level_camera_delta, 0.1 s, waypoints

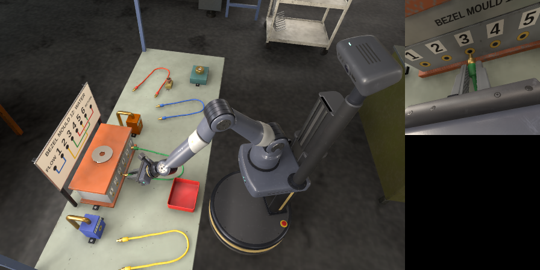R -295 1073 582, -82 56 11, 14 0 99, 15. Base. Camera 1975, 3 79 61, 100 -4 0

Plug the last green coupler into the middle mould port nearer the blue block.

R495500501500500500485 B501500500
